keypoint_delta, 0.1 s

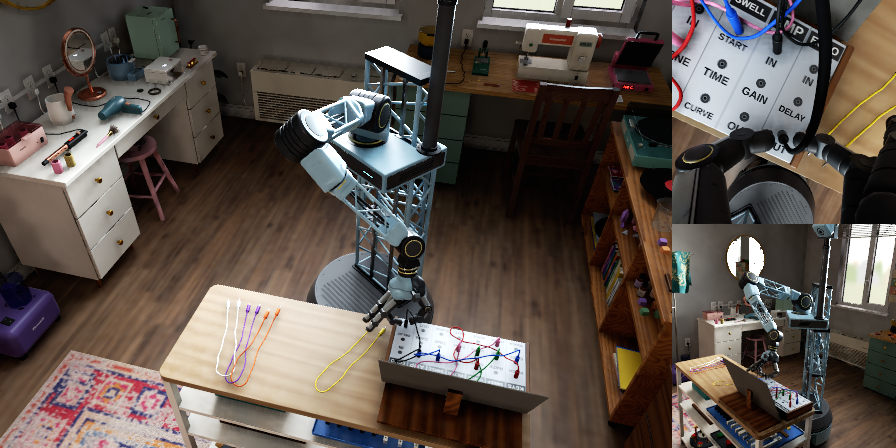R 221 1341 1128, 1 94 -34, -99 -4 -14, 21, tips 0 -23 158, 30 125 157, 0 21 160, -30 123 159. Base. Camera 1410, 0 63 77, 100 0 0

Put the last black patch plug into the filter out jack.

R503495480495510538486509536t500499500i500500500m500501500r500502498
